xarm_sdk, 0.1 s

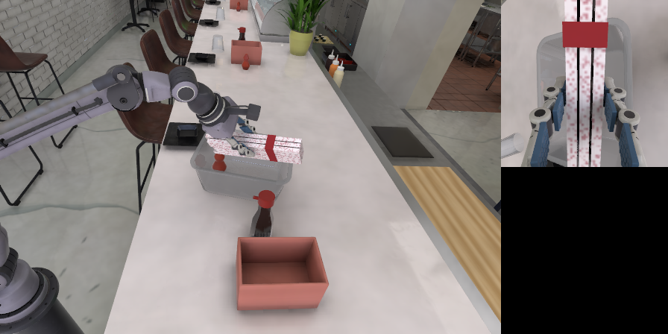R 545 -275 1269, 63 -18 -75, -75 -40 -53, 37. Camera 100 -630 1670, 61 47 -64, 66 -75 8
arm.set_servo_cartesian([545.0, -275.3, 1268.7, -144.7, -23.1, -77.1])
arm.set_gripper_position(293)

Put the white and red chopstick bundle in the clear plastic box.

arm.set_servo_cartesian([557.2, -254.0, 1262.3, -155.9, -27.2, -60.2])
arm.set_gripper_position(248)
